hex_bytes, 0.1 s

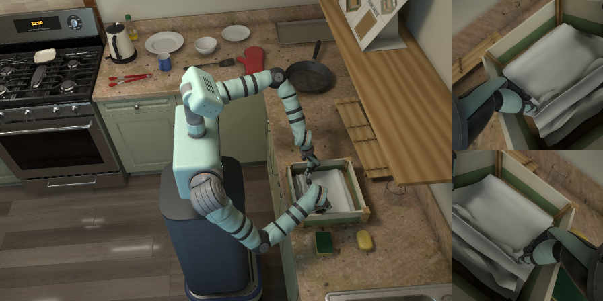R 294 1446 888, -36 91 21, 93 35 5, 0, tips 13 35 106, 18 42 105, 4 39 106. L 285 1445 1083, -33 91 -24, -93 -36 -6, 0, tips 14 -36 106, 18 -44 106, 4 -38 106. Base. Camera 2421, -5 76 65, 100 7 0

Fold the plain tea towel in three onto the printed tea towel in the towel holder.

7FE80480E7DF7F87FBFFF8008008008008008008008008007FF7FB812820809809FFF800800800800800800800800800800800800
